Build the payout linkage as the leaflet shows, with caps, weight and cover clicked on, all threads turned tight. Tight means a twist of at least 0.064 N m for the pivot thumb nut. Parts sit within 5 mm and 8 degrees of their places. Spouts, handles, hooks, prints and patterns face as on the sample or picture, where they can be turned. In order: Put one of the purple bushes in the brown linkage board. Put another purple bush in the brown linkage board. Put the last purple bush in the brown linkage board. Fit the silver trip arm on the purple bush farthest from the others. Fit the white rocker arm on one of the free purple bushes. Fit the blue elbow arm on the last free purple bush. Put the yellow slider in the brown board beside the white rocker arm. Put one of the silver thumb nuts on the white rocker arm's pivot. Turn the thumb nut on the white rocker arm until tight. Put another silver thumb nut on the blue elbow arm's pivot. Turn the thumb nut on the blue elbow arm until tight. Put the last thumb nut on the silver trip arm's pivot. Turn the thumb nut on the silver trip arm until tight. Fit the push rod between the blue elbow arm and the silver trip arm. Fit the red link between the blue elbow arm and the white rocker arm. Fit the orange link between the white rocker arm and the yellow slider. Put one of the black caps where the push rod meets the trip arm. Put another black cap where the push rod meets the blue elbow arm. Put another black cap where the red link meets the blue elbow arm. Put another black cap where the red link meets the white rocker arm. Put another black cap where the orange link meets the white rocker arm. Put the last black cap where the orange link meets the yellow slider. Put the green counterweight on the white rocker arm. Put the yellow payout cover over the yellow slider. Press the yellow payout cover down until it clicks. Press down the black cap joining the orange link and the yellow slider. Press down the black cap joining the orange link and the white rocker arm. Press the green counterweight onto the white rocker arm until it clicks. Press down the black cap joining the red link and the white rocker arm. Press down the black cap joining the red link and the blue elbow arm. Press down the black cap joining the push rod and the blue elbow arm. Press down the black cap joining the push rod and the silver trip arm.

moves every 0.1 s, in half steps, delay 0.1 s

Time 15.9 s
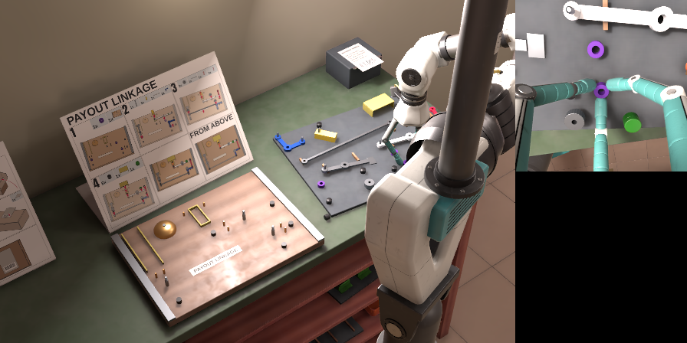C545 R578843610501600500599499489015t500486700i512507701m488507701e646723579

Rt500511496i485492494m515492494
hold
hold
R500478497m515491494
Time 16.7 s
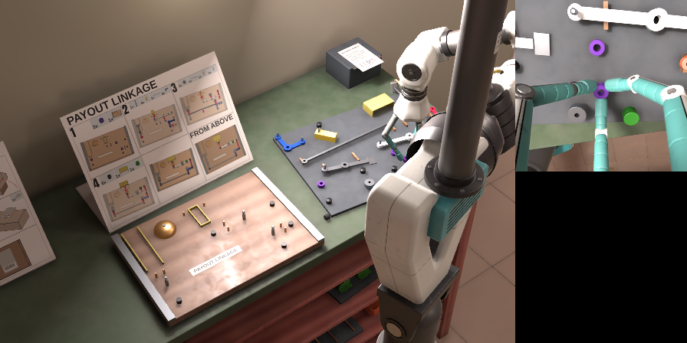C545 R577838609501600500599499489012t500488699i510505699m489507700e648721578

R391422449
R360448436
R348470431
R342486428i485495495m514491494
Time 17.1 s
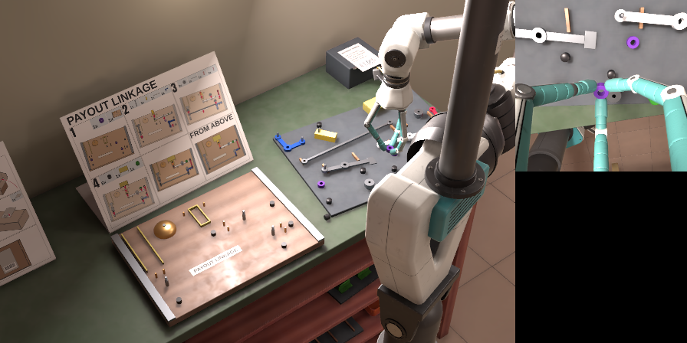C545 R562825603501600500599499489012t500488699i510505699m489507700e643723582

R341494427e375550566
R341496427
R341496427
R341496427
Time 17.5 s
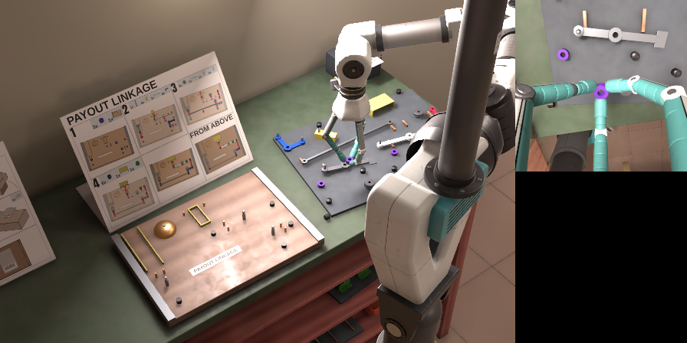C545 R536823591501600500599499489012t500488699i510506699m488506700e622732593

R342498425
R341498427
R344498427500500503500e339528505
R348498428
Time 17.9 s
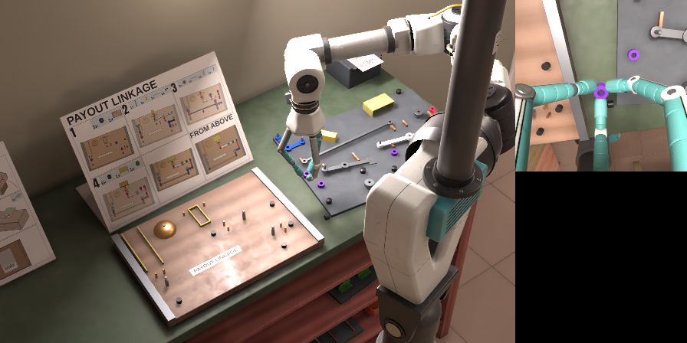C545 R510823580501600500599499489012t500488699i510506699m488506700e595740599

R357502433
R375510443
R398520451
R431530465
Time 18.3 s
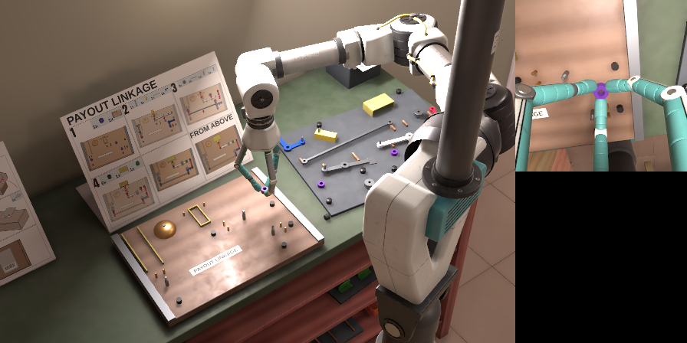C545 R485824569501600499599499489012t500488699i510506699m488506700e569744597

R458534477501500501500
R481526488t500509497i486494495m516492493
hold
hold
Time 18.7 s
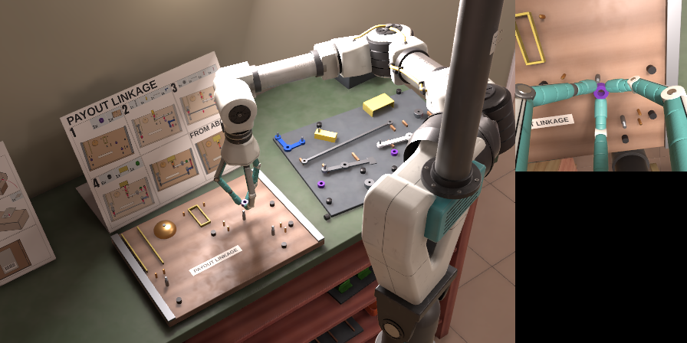C545 R476829565501600500599499489012t500488699i510506699m488507700e559747594

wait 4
R501498499
hold
hold
R500500497
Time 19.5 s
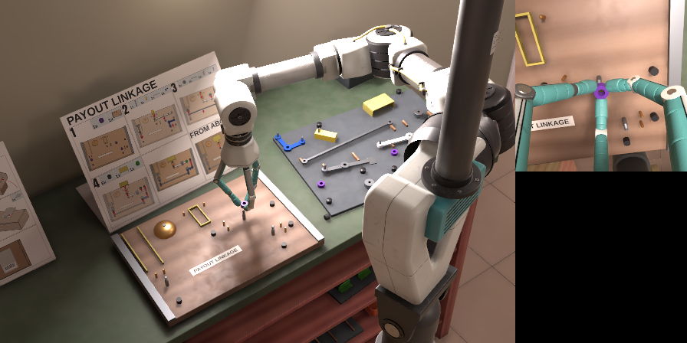C545 R476830565500600500599500489012t500488699i510506699m489507699e559748594

R497504497
R497508497
R496512496
R496512496
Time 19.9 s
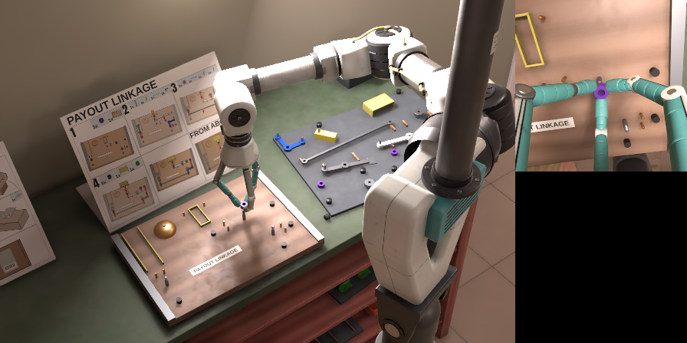C545 R476831565500600500599500489012t500488699i510506699m489507699e559748594

R498512496
R498512496
R500514497
R500514497
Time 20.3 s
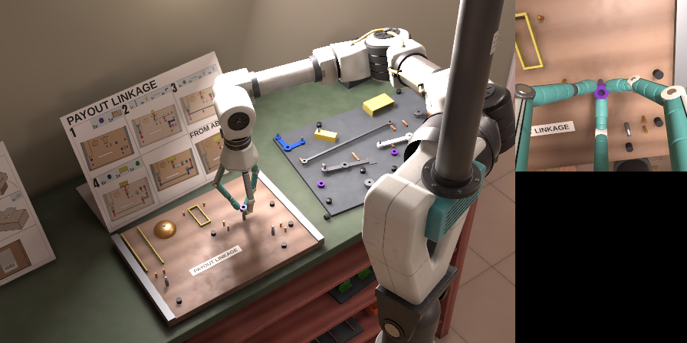C545 R475833565500600500599500489012t500488699i510506699m489507699e558749593

R500512497i485495495m515491494
R500512497
R500512497
R500512497
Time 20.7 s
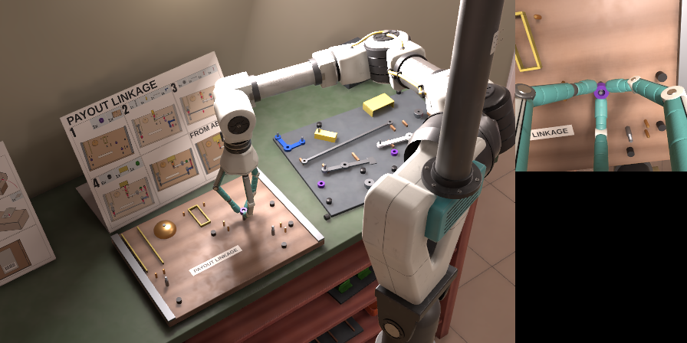C545 R475836565500600500599500489012t500488699i510507699m488507699e558750593

R500512497
R500514497
R501514499
R501514499
